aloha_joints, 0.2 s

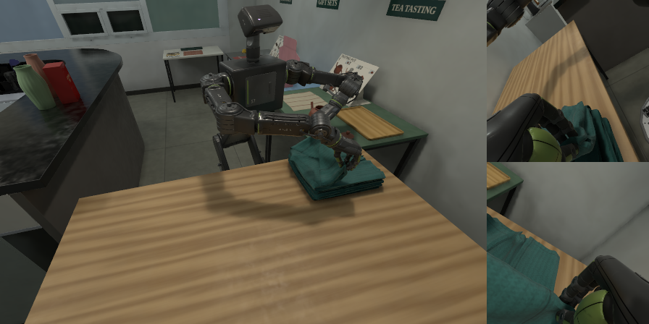R joints 90 13 -91 68 103 -44 -18, 579 90 965, 7 15 -99, 38 91 17, 2, tips 13 34 125, 20 51 126, 4 51 126, -13 47 122, -28 49 110. L joints 66 61 -60 122 108 -69 -35, 357 140 965, 0 -9 -100, 1 100 -9, 1, tips 14 -39 124, 21 -56 125, 3 -54 126, -13 -49 122, -28 -50 109. Torso joints 383. Base. Camera 979 -520 1488, -70 33 -63, 45 89 -3
[1.160, 1.063, -1.040, 2.124, 1.891, -1.196, -0.610, 0.01, 0.014, -0.039, 0.124, 0.021, -0.056, 0.125, 0.003, -0.054, 0.126, -0.013, -0.049, 0.122, -0.028, -0.050, 0.109, 1.579, 0.227, -1.585, 1.188, 1.806, -0.769, -0.313, 0.03, 0.013, 0.034, 0.125, 0.020, 0.051, 0.126, 0.004, 0.051, 0.126, -0.013, 0.047, 0.122, -0.028, 0.049, 0.110, 0.383, 0.000, 0.000, 0.000]

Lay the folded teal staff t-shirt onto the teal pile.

[1.137, 1.080, -1.040, 2.122, 1.887, -1.180, -0.637, 0.00, 0.018, -0.063, 0.113, 0.020, -0.044, 0.120, 0.005, -0.045, 0.122, -0.013, -0.049, 0.121, -0.028, -0.050, 0.109, 1.561, 0.215, -1.584, 1.175, 1.797, -0.754, -0.320, 0.00, 0.018, 0.063, 0.113, 0.019, 0.033, 0.118, 0.004, 0.042, 0.121, -0.012, 0.047, 0.122, -0.028, 0.049, 0.110, 0.383, 0.000, 0.000, 0.000]
